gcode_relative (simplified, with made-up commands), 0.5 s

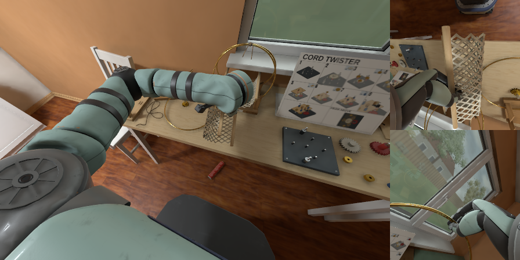R 569 -380 1367, 57 -25 -78, 71 -34 62, 0, tips 11 38 103, 18 42 104, 3 40 104. L 495 107 992, 70 57 -44, -5 65 76, 0, tips 13 -38 103, 17 -47 105, 3 -47 104. Base. Head 24 49. Camera 131 30 1354, 50 27 -82, 40 -91 -5

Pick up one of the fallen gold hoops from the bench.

T1 G91 G1 X0.0 Y0.5 Z0.1
T2 G91 G1 X14.1 Y-0.6 Z-28.4 A-18.7 B-1.5 C0.4 S0.0
T2 M100 (thumb) -0.8 0.0 1.1
